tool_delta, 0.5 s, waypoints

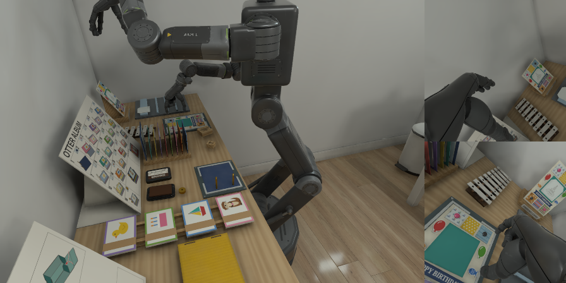R -215 564 1191, 8 100 1, -97 8 -24, 49, tips 15 3 125, 15 90 126, 6 44 72, -10 40 64, -21 39 58. L -389 152 1042, -1 100 5, 99 2 -17, 96, tips 15 12 123, 21 -106 124, 4 -106 125, -13 -107 122, -28 -104 102. Base. Camera 1419, -3 54 84, 100 5 0

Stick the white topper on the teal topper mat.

R368661486491499502503t500498500i500502500m500500503r500500502l500500502 L500500500500500500500 B500500500
